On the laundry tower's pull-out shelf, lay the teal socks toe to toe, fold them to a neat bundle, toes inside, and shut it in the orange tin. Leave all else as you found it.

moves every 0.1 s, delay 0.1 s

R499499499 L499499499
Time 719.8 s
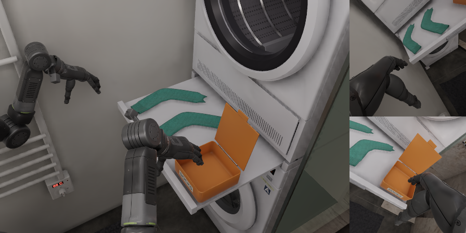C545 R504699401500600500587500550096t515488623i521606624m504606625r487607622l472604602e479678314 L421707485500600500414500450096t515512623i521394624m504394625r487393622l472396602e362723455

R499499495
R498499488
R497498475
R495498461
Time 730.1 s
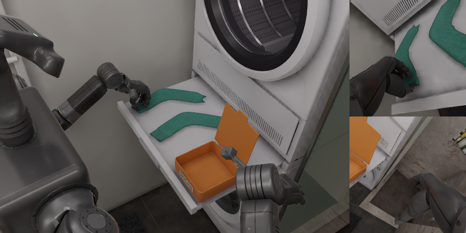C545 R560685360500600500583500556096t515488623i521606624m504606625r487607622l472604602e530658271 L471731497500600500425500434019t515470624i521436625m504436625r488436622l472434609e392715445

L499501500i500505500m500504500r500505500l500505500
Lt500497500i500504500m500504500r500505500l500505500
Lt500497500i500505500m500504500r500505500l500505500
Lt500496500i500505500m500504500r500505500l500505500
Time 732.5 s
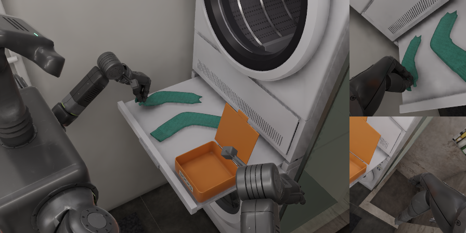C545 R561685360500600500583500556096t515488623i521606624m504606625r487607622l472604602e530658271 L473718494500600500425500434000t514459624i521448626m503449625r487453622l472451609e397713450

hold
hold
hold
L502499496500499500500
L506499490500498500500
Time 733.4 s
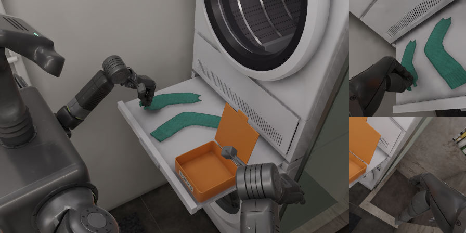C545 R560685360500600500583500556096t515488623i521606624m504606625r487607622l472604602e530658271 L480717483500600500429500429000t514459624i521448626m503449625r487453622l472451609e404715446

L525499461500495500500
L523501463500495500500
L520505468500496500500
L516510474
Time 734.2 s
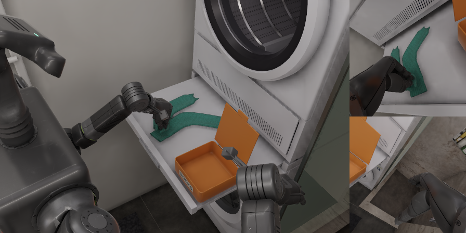C545 R561685360500600500583500556096t515488623i521606624m504606625r487607622l472604602e530658271 L493726463499600500433499425000t514459624i521448626m503449625r487453622l472451609e411719434

L499511494500501499500
L499506495t506465481m502510495
Lt504476488i499514494m502504497r499495500l499495501
L499501500t502498497i500497498m501491499r500487500l498487501
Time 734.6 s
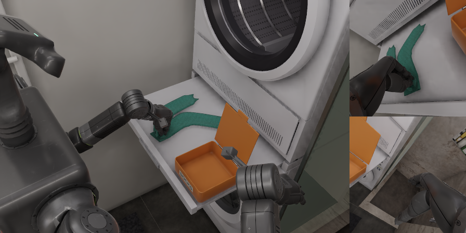C545 R561685360500600500583500556096t515488623i521606624m504606625r487607622l472604602e530658271 L493729461500600500433500426000t514459624i522448626m503449625r487452622l472450609e409720432

Lt501515500i499485500m501482501r500480500l500481500
L499500501t500519501i498483500m500484500r500486500
Lt500519501i499485499m500489500r501491500l501493499
Lt500508500i500494499m500497500r500495500l501495499
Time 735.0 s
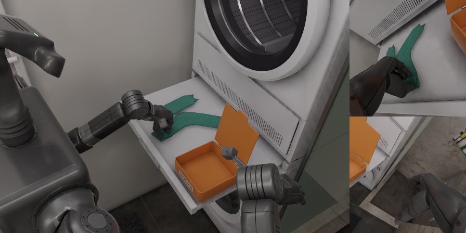C545 R561685360500600500583500556096t515488623i521606624m504606625r487607622l472604602e530658271 L493729461500600500433500426028t515475624i521431626m504431625r487434622l472432609e409720432

Lt500501500i500499499
Li500501500
hold
L499500501
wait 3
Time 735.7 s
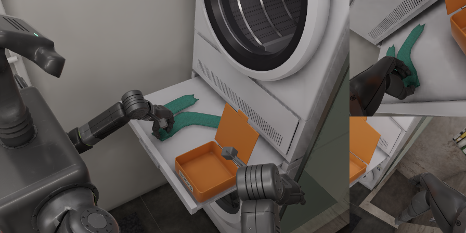C545 R561685360500600500583500556096t515488623i521606624m504606625r487607622l472604602e530658271 L493730461500600500433500426030t515476624i521430625m504431625r487430622l473428609e409720432

hold
L499500501
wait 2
L499495501
L500489503
L504480510
L510476519500501500500
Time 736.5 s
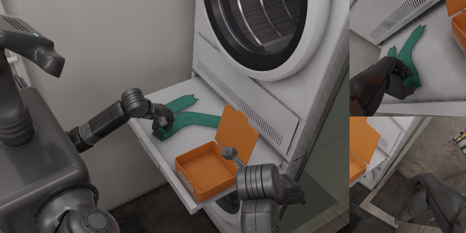C545 R561685360500600500583500556096t515488623i521606624m504606625r487607622l472604602e530658271 L493726462500600500433500426030t515476624i521431625m504431625r487430622l473428609e411720434

L516480532500502500500
L521488543500503500500
L524495550500505500500
L525499553500506500500
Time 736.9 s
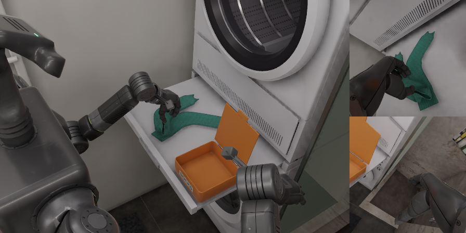C545 R561685360500600500583500556096t515488623i521606624m504606625r487607622l472604602e530658271 L501721477500600500430500429030t515476624i521431625m504431625r487430622l473428609e420714443

L525501554500506499500
L524502553500505499500
L524502551501505499500
L522502548501505499500
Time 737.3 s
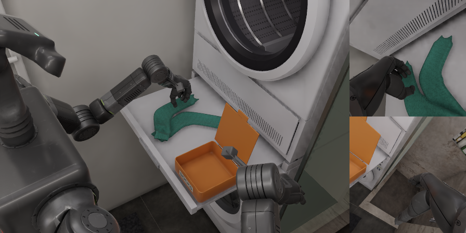C545 R561685360500600500583500556096t515488623i521606624m504606625r487607622l472604602e530658271 L511721497499600499425499434030t515476624i521431625m504431625r487430622l473428609e428706453

L518501538501504499500
L511500525
L505500512
L501499504500501500500
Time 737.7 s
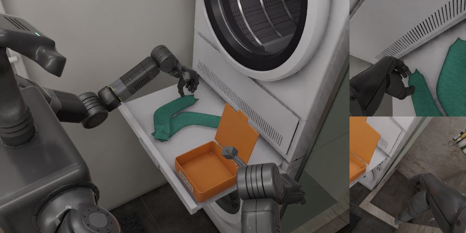C545 R561685361500600500583500556096t515488623i521606624m504606625r487607622l472604602e530658271 L517722509500600500422500437030t515476624i521431625m504431625r487430622l473428609e433699458

hold
hold
hold
L499503500
L499507499
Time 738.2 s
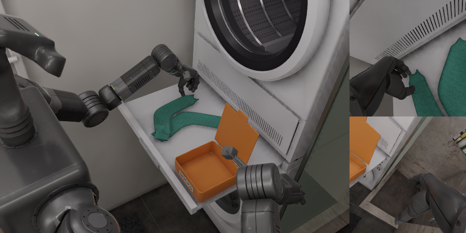C545 R561685360500600500583500556096t515488623i521606624m504606625r487607622l472604602e530658271 L517722509500600500422499438030t515476624i521431625m504431625r487430622l473428609e433699458

L500513499500502500500
L500518499
L500519499500502499500
L499517499500502499500
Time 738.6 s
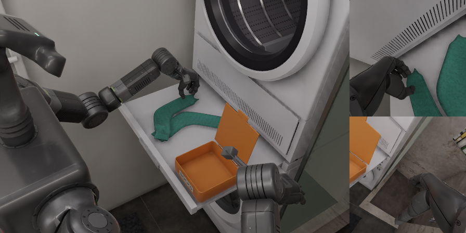C545 R561685360500600500583500556096t515488623i521606624m504606625r487607622l472604602e530658271 L517728509499600500421499439030t515476624i521431625m504431625r487430622l473428609e432700457

L499510500
L499505500
L499502500
Li500500501m500499500
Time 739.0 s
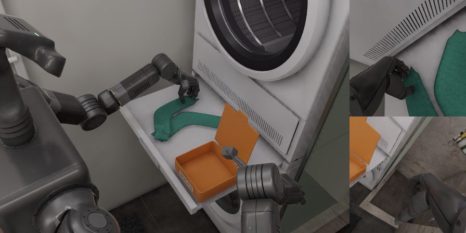C545 R561685360500600500583500556096t515488623i521606624m504606625r487607622l472604602e530658271 L517731508500600500420500441030t515476624i521431625m504431625r487430622l473428609e432701457

hold
Lt500498500i500501500m500502500r500504500l500503500
Lt500495500i500505500m500504500r500506500l500505500
Li500505500m500504500r500506500l500505500
Lt500496500i500505500m500505500r500506500l500505500
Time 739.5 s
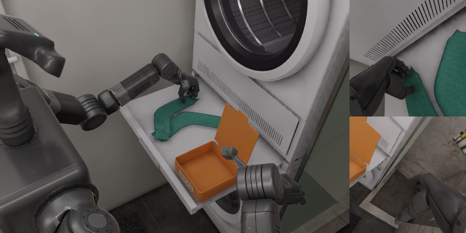C545 R561685360500600500583500556096t515488623i521606624m504606625r487607622l472604602e530658271 L517731509501600500420500441025t515473624i521434625m504434625r487435622l472432609e432701457

Lt500496500i500505500m500504500r500506500l500504500
Lt500496500i500505500m500505500r500506500l500504500
Lt500496500i500505500m500505500r500506500l500504500
Lt500496500i500505500m500505500r500506500l500504500
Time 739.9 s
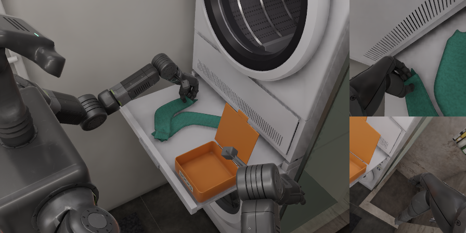C545 R561685360500600500583500556096t515488623i521606624m504606625r487607622l472604602e530658271 L517731508501600500420500441014t515469624i521440625m504439625r487442622l472437609e432701457

Lt500496500i500505500m500505500r500506500l500504500
Lt500495500i500505500m500505500r500506499l500504500
Lt500495500i500506500m500505500r500506499l500504500
Lt500495500i500506500m500505500l500504500
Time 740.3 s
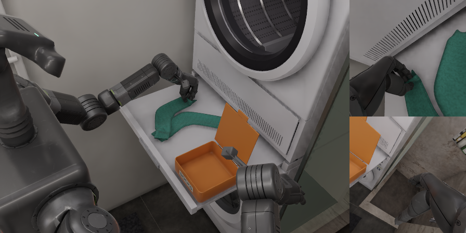C545 R561685360500600500583500556096t515488623i521606624m504606625r487607622l472604602e530658271 L518731508501600500420500441004t515465624i521446626m504446625r487450622l472443609e432701457

Lt500495500i500506499m500505500l500504500
Lt500494500i500506498m500505500l501505500
Lt501491498i499507498m500502499l501505500
Lt503476491i498515494m501506497
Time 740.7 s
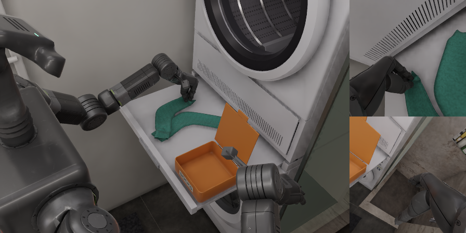C545 R561685360500600500583500556096t515488623i521606624m504606625r487607622l472604602e530658271 L518731508501600500420501441000t514463626i522449626m504450626r487453621l472448609e432701457

Lt505464482i497522490m501510495l500502500
Lt506460479i497524488m501511494
hold
L498500500
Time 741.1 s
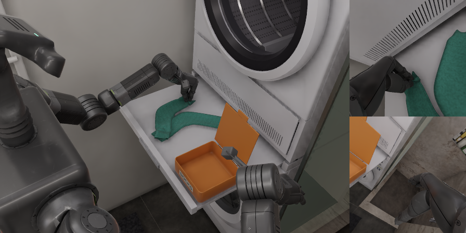C545 R561685360500600500583500556096t515488623i521606624m504606625r487607622l472604602e530658271 L517731508500600500420500441000t515462625i522449626m506451626r487453621l472451609e432701457

L498495499
L497485496500502500500
L496474493500504500500
L495465490500506500500
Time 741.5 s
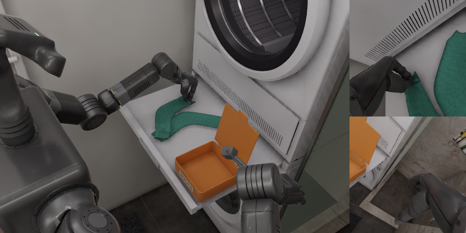C545 R561685361500600500583500556096t515488623i521606624m504606625r487607622l472604602e530658271 L517728508500600500419500442000t515462625i522449626m507450626r487453621l472451609e431701457

L494464489500506500500
L495471490500505500500
L496481493500504500500
L498490496
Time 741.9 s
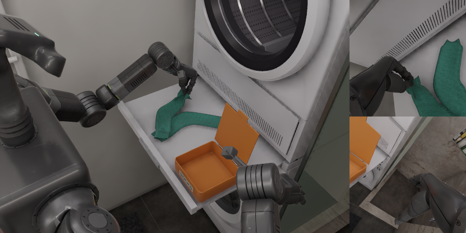C545 R561685360500600500583500556096t515488623i521606624m504606625r487607622l472604602e530658271 L515716504500600500415500448000t515462625i522449626m507450626r487453621l472451609e431699459

hold
hold
hold
hold
hold
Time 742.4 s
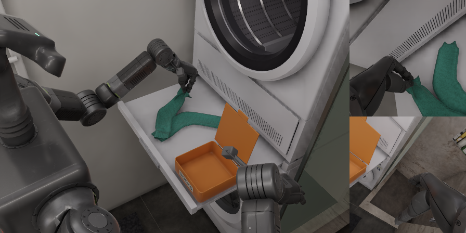C545 R561685360500600500583500556096t515488623i521606624m504606625r487607622l472604602e530658271 L515715503500600500414500449000t515462625i522449626m507450626r487453621l472451609e431699460

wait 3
L502497495500502500500
L507494490500505500500
L515489480500511500500
L520485473500515500500
L524485468500517499500
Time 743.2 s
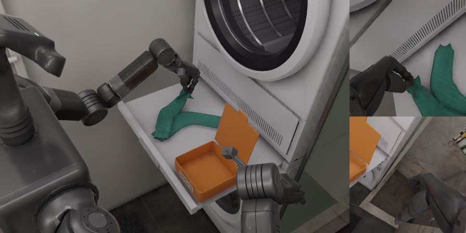C545 R561685360500600500583500556096t515488623i521606624m504606625r487607622l472604602e530658271 L519712498500600500409500457000t515462625i522449626m507450626r487453621l472451609e435697459

L524488467500518497500
L523495468501518495500
L521501470501517493500
L521509473501516491500
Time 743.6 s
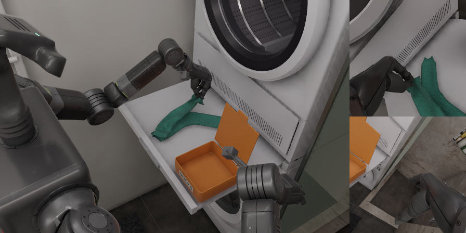C545 R561685360500600500583500556096t515488623i521606624m504606625r487607622l472604602e530658271 L529709485504600501402504480000t515462625i522449626m507450626r487453621l472451609e439697457

L520516477501514490500
L521525483501512489500e494508495
L521530489500509489500e493506497
L518532496500505491500e496505496
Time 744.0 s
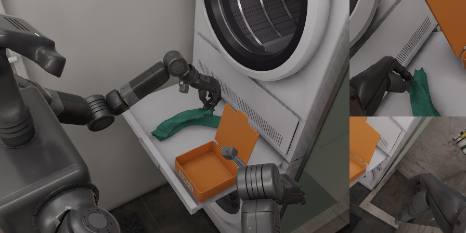C545 R561685360500600500583500556096t515488623i521606624m504606625r487607622l472604602e530658271 L539716477517599500401517498000t515462625i522449626m507450626r487453621l472451609e438699454

L516530497500503493500e500503497
L514524499500502495500e501498502
L511517501
L508510502
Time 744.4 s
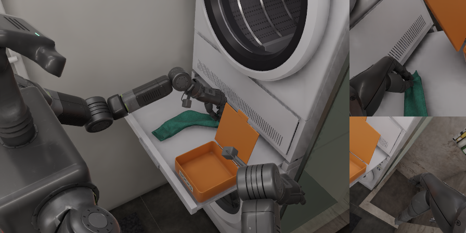C545 R561685360500600500583500556096t515488623i521606624m504606625r487607622l472604602e530658271 L546727476525597499403525503000t515462625i522449626m507450626r487453621l472451609e439699454

L505505501t505462480i497523489
L502501501t503473487i498513494m498504496r500495501l499495501
Lt501495496i499495500m498491499r499486501l498487501
L499500500t500512499i499484499m499480501r499482501l500481500
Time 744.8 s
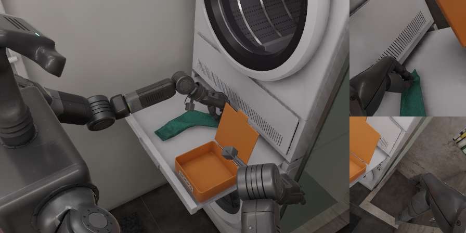C545 R561685360500600500583500556096t515488623i521606624m504606625r487607622l472604602e530658271 L548729476525597499403525503000t515461625i522448626m506449625r487450622l472448610e440699453

Lt500517500i499483500m499483500r501488500
Lt500518501i500486499m499488500r501491499
Li500495500m499497500r501494499l501495500
hold
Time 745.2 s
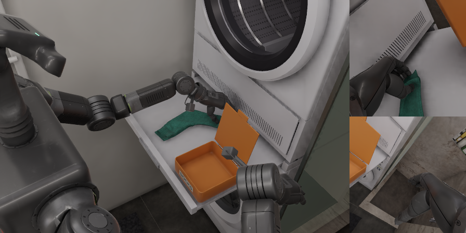C545 R561685360500600500583500556096t515488623i521606624m504606625r487607622l472604602e530658271 L548729476526597499403526503029t515474624i521430625m504430625r487433621l472431609e440699453

Lt500505501
hold
hold
hold
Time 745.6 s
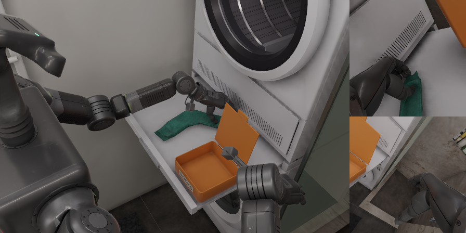C545 R561685360500600500583500556096t515488623i521606624m504606625r487607622l472604602e530658271 L548729476526597499403526503031t515477624i521430626m504430626r488430621l473428609e440698453

L498497501t500503501
L497492501t500506501i500497500m500497500r500497500l500496500
L491485502500500502500t500509501i500494500m500494500r500494500l500494500
L484481503500499504500t500507500
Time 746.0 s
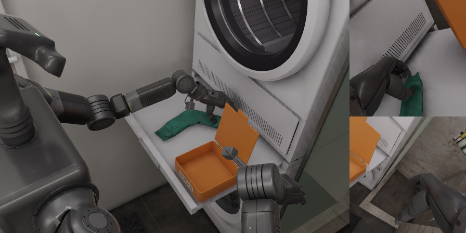C545 R561685360500600500583500556096t515488623i521606624m504606625r487607622l472604602e530658271 L547727476525597499403525503040t515482625i521428626m504428626r487427621l473425610e440698454

L471483506500499508500t500501500
L461488508500499511500t500498500
L455492510500499514500t500497500
L456494509500499514500
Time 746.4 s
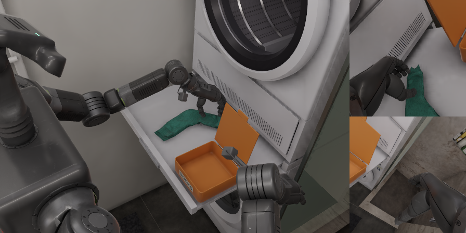C545 R561685360500600500583500557096t515488623i521606624m504606625r487607622l472604602e530658271 L534722479512599500401512501043t515483625i521425626m504425626r487424621l473423610e433698459

L465496507500499511500
L476497504500500508500
L488497502
L495498501
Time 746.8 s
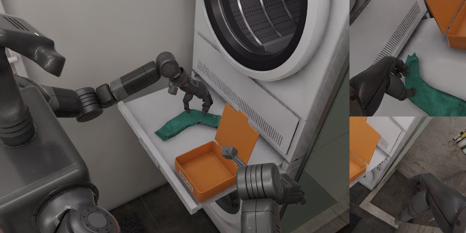C545 R561685360500600500583500556096t515488623i521606624m504606625r487607622l472604602e530658271 L523721481500600500400500501043t515482625i521425626m504425626r487424621l473423610e429698462

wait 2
L499502500
L500507500
L501515501
L502520502
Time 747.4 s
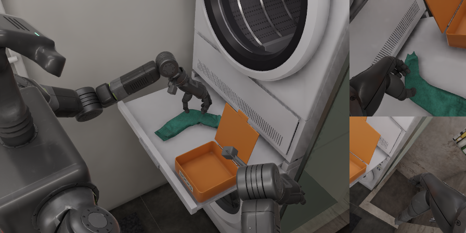C545 R561685360500600500583500556096t515488623i521606624m504606625r487607622l472604602e530658271 L523723481500600500400500501043t515482625i521425626m504425626r487424621l473423610e428698462

L502520502
L501517502
L500511501
L499506501t500496500i500503500m500504500r500502500l500502500
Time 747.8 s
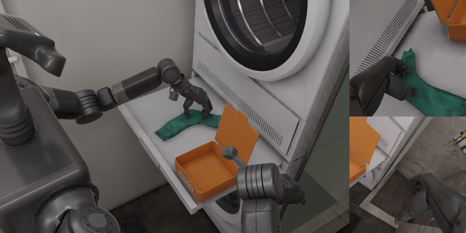C545 R561685360500600500583500556096t515488623i521606624m504606625r487607622l472604602e530658271 L524730482500600500400500501043t515482625i521425626m504425626r487424621l473423610e429699461

L498503500t500490500i500509500m500509500r500508500l500507500
L496503500t500487500i500513500m500512500r500512500l500511500
L494503501t501493498i500504499m500502499r500508500l500507500
L491503501t502479494i500511497m500506498r500508500l500508500
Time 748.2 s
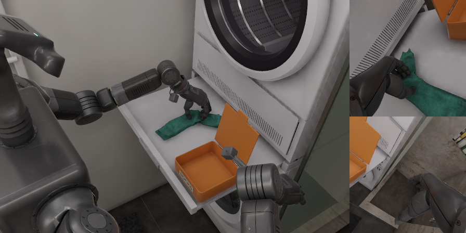C545 R561685360500600500583500556096t515488623i521606624m504606625r487607622l472604602e530658271 L524731482500600500400500501028t515475625i521433626m504433626r487431621l472429610e428699460

L490503501t504468487i500517494m500509497r500506500l500506500
L490502500t504468486i499518494m500511497
L492501500t503479490
L493501500t502481491r500502500l500502500
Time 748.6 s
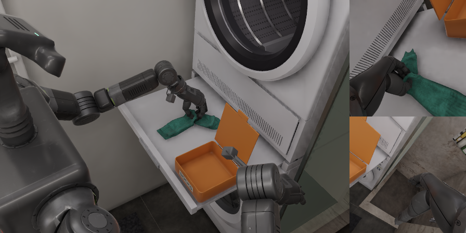C545 R561685360500600500583500556096t515488623i521606624m504606625r487607622l472604602e530658271 L521731482500600500400500501001t516457620i521440624m504441623r487440621l472438610e425700461

Lt502484493i500513496r500502500l500503500
Lt502487495i500512497m501505499r500503500
Lt501492498i500510498m500504500l500502500
Lt502482492i500515495m500507499r500502500l500502500
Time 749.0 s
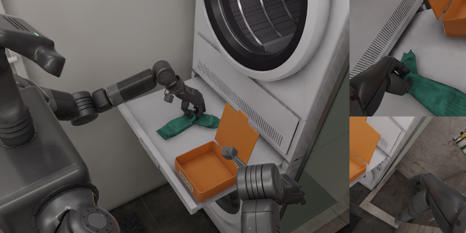C545 R561685360500600500583500556096t515488623i521606624m504606625r487607622l472604602e530658271 L520731482501600500400501501001t516457621i520440625m504441624r487443621l472441610e425701461

Lt503476488i500518493m500509497r500503500l500503500
L497500500t503475486i499519492m501509496
L497497500m501509496l500502500
L495490497i498520492r500502500
L492479493t503475487
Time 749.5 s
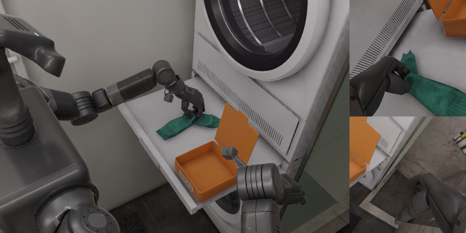C545 R561685360500600500583500556096t515488623i521606624m504606625r487607622l472604602e530658271 L520731482500600500400500501000t516456621i520440625m504442624r487446622l472444610e424701461

L486470487m500509496l501501500
L480465484500499501500r500501500
L473463483500499502500t504474486i501521491m501510496l500501500
L468460484500497503500
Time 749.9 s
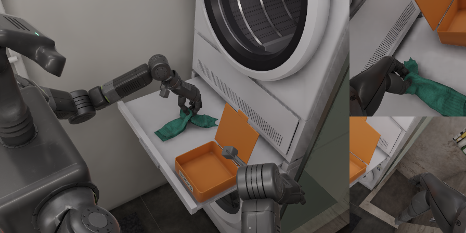C545 R561685360500600500583500556096t515488623i521606624m504606625r487607622l472604602e530658271 L514719477499600500400499500000t515456621i519440625m503443624r487447622l473445610e420700463

L466460485499497503500
L466461487499496504500r500501500l500501500
L469467489499497504500
L477474492500498503500
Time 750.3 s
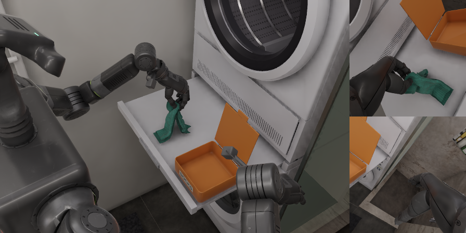C545 R561685360500600500583500556096t515488623i521606624m504606625r487607622l472604602e530658271 L502705471495600500400495496000t518456622i523441625m504443625r487448622l472446610e415698467

L486484496500499502500
L494492498
hold
hold
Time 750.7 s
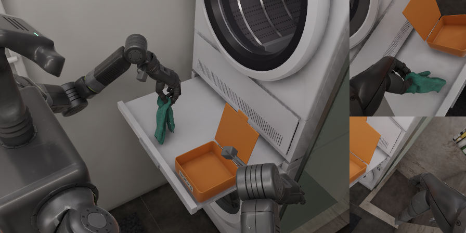C545 R561685360500600500583500556096t515488623i521606624m504606625r487607622l472604602e530658271 L497699470493600500400493494000t518456622i523441625m504443625r487448622l472447610e415697468

hold
hold
hold
hold
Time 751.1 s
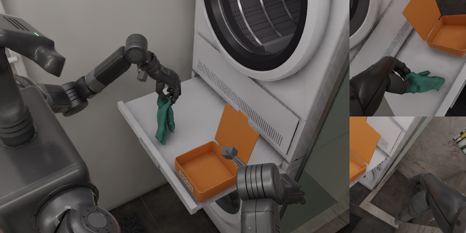C545 R561685360500600500583500556096t515488623i521606624m504606625r487607622l472604602e530658271 L497699470493600500400493494000t518456622i523441625m504443625r487448622l472447610e415697468

L502502502500500501500
L507507505500500503500
L515514509499501504500
L521520512499502505500
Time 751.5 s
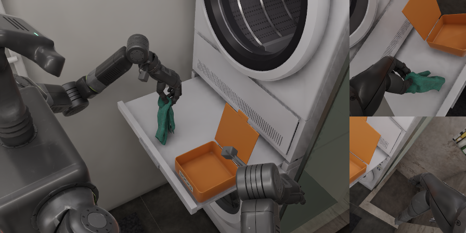C545 R561685360500600500583500556096t515488623i521606624m504606625r487607622l472604602e530658271 L498701471491600500401491494000t518456622i523441625m504443625r487448622l472447610e417696468

L525525513500502505500
L526528513500502505500
L526529513500502504500
L525528512500502503500
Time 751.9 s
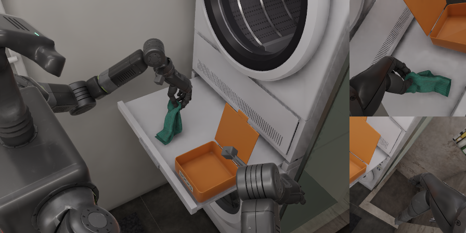C545 R561685360500600500583500556096t515488623i521606624m504606625r487607622l472604602e530658271 L508711476483599499401483497000t518456622i523441625m504444625r487448622l472447610e426694467

L524527511501502502500i497521492
L524525510
L523523509501501501500m500510496
L521520507500501501500t502473486i495521491r500501500l500501500
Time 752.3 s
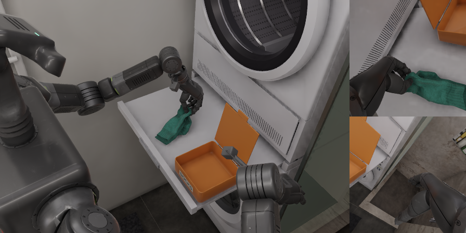C545 R561685360500600500583500556096t515488623i521606624m504606625r487607622l472604602e530658271 L518722480480598500402480500000t518456622i524442626m504444625r487448622l472447610e433693464

L516514505
L510509504
L505503503t503483492i504517494m501504498r500496500l500496500
L502501502t501503500i505503498m500495500r500492500l500493500
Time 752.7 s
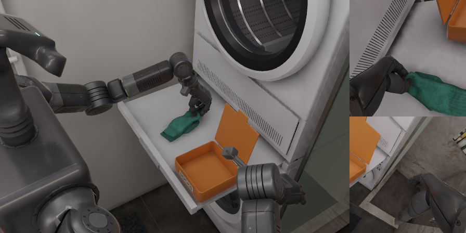C545 R561685360500600500583500556096t515488623i521606624m504606625r487607622l472604602e530658271 L524728482479598500402479501000t515455622i516440626m503445625r487449622l472447610e438691463

L501499501t499517502i503494499m501488500r500488500l500485500
L502500502t498519502i502492499m501488500r501492499l500489500
L503499502t499517502i502491500r500491500
L503499503t500505501i501498500m500499500r500496500l501498500
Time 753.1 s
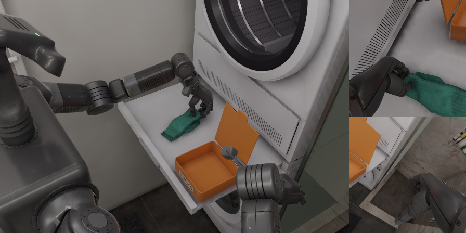C545 R561685360500600500583500556096t515488623i521606624m504606625r487607622l472604602e530658271 L525728483479598500402479501022t515471624i520434625m504433625r488438621l472434610e440690463

L503494502t500505500i500496500m500496500r500492501l500493500
L501488502t500507500i500492500m500492500r500490500l500489500
L498481500500498499500
L494479498501495498500
